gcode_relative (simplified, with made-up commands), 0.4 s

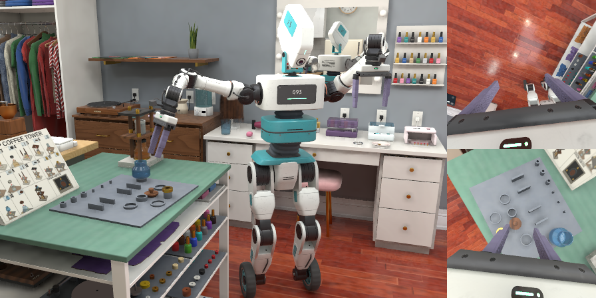R 401 -716 187, 12 -35 -93, -94 -34 1, 66. L 497 195 375, 0 0 -100, 0 -100 0, 128. Base. Camera 2146 -770 654, -95 19 -25, 20 98 0

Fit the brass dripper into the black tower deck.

T1 G91 G1 X52.8 Y34.7 Z-60.6 A-2.7 B-1.1 C5.4 S66.1
